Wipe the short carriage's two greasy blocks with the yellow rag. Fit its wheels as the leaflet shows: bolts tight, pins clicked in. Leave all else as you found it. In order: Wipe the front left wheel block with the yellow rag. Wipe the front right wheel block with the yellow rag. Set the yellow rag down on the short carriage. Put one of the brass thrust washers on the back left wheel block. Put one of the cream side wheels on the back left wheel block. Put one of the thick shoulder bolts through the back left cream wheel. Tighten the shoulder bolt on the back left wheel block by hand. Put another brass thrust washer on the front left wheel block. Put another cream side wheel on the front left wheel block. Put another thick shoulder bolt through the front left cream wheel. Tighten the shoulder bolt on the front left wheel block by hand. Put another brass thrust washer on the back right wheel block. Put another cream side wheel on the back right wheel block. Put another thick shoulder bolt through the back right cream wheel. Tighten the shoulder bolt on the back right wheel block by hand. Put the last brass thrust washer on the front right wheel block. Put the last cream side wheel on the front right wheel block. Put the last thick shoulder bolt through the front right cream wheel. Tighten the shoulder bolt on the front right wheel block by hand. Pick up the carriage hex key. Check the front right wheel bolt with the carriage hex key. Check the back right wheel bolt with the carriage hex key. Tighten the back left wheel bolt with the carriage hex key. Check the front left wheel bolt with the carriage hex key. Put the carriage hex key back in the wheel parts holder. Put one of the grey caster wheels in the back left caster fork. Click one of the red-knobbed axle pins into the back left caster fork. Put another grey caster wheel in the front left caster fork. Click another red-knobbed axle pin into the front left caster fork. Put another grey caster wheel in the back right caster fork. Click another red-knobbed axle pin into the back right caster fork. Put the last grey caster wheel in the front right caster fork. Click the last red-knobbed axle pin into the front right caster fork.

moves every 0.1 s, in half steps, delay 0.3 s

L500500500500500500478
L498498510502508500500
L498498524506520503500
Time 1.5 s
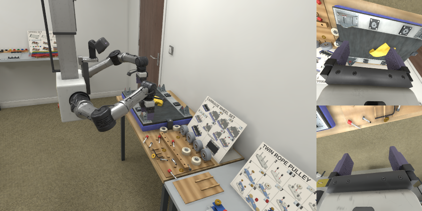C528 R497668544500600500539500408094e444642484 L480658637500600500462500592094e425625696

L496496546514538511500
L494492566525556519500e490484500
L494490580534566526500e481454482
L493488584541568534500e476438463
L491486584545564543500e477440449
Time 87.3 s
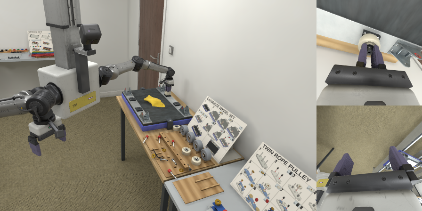C528 R410634416500600500450500414094e331608422 L539702720500600500457500590015e466633690

L498502500500620500500
L498502502500618500500
L498502502500618500500
Re498500500 L498502502500620500500e498508502
L500502502500620500500
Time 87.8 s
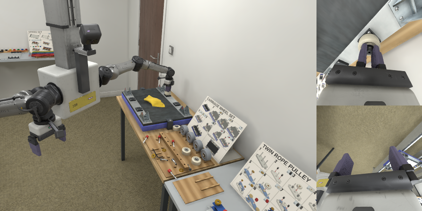C528 R410634416500600500450500414094e331608422 L539702720500600500554500584015e466633690

L500500502500620500500
L500500502502606500500
L500500502500574500500
L500500502500536500500
hold
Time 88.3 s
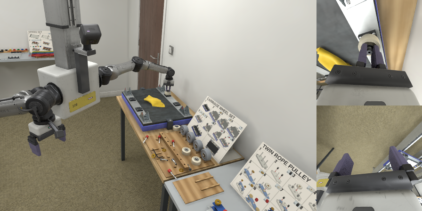C528 R410634416500600500450500414094e331608422 L538702720500600499598500479015e466634690

hold
L500500502500500500510
L500500502500500500508
L500500500
hold
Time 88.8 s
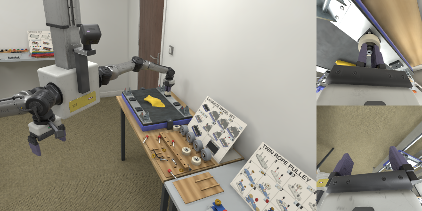C528 R410634416500600500450500414094e331608422 L538702720500600500585500448015e466634690

L500500500500494500500
L500500500500462500500
L500500500500428500500
L500500500500402500500
L500500498500388500500
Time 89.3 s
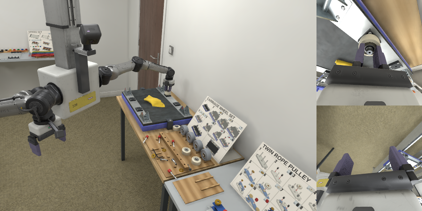C528 R410634416500600500450500414094e331608422 L538702720500600500588500452025e466634690

L500500498500382500500
L500500500500380500500
L502500500500380500500
L502500500500380500500
L500502500500380500500
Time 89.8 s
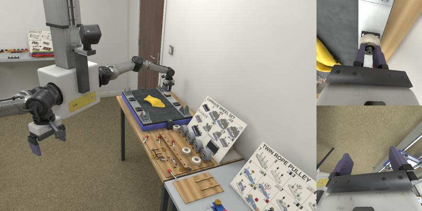C528 R410634416500600500450500414094e331608422 L538702720500600500589500546023e466634690

L500500500500380500500
L500500500500380500500
L500500500500380500500
L500500500500382500500
L500500500500382500500
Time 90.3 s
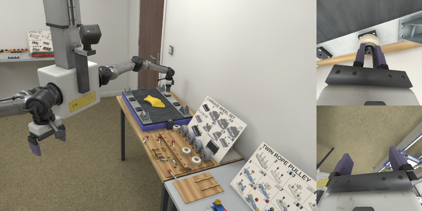C528 R410634416500600500450500414094e331608422 L538702720500600500509500600023e466633690

L500500500500380500500
L500500500500380500500
L500500500500380500500
L500500500498380500500
L500500500500380500500
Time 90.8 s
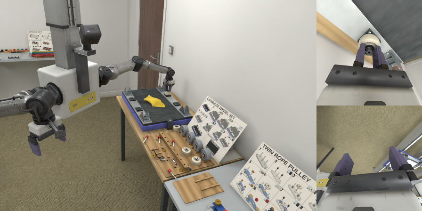C528 R410634416500600500450500414094e331608422 L538702720500600501409500542023e466633690

L500500500500380500500
L500500498500380500500
L498500500500382500500
L500500500500392500500
Re498500500 L500498500500408500500e496506501
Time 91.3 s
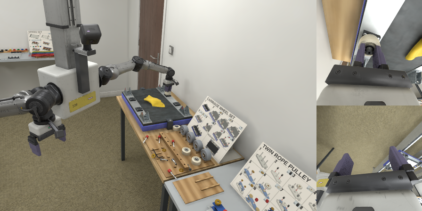C528 R410634416500600500450500414094e331608422 L539702720500600500423500437023e466633689

L500500500500444500500
hold
hold
hold
L500500500500500500477
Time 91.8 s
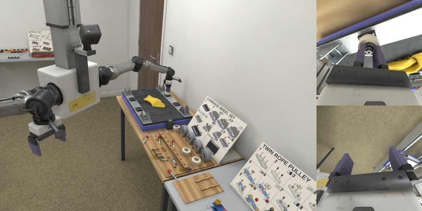C528 R410634416500600500450500414094e331608422 L538702720500600500489500401023e466634690

hold
hold
hold
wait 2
L500500500500506500500
L500500500500538500500
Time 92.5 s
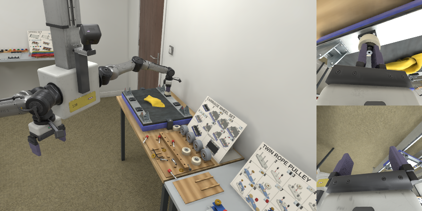C528 R410634416500600500450500414094e331608422 L538702720500600500489500401016e466634690

L500500500500572500500
L500500500500598500500
L500500500500612500500
L500500500500618500500
L500500500500620500500
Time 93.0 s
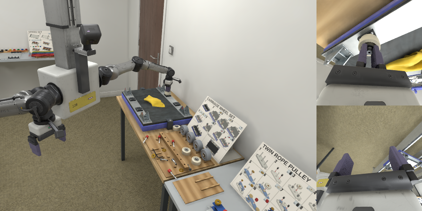C528 R410634416500600500450500414094e331608422 L538702720500600500470500405015e466634690

L500500498500620500500
L500500498500620500500
L500500498500620500500
L500500498500620500500
L498500500500620500500
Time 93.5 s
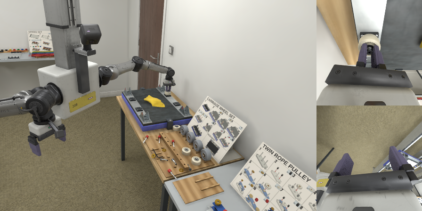C528 R410634416500600500450500414094e331608422 L538702720500600500402500479015e466634690

L498500500500620500500
L498500500500620502500
L498500500500618502500
L498500500500618500500
L498500500500620500500
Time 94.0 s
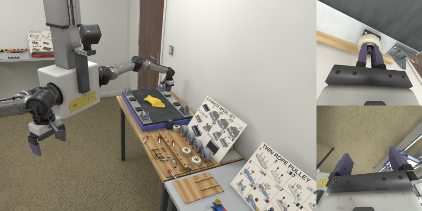C528 R410634416500600500450500414094e331608422 L539702720501600500448500585015e466633690

L498500500500620500500
L498500500500620500500
L498500500500620500500
L498500500500620500500
L500500500502620500500
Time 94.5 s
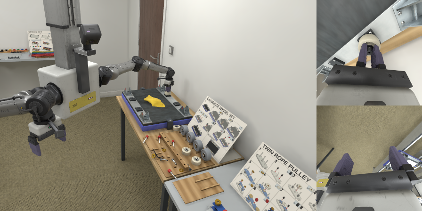C528 R410634416500600500450500414094e331608422 L539702720501600500553500585015e466633690

L500500502502618500500
L500500502500608500500
L500500502500592500500
L500500500500556500500
hold
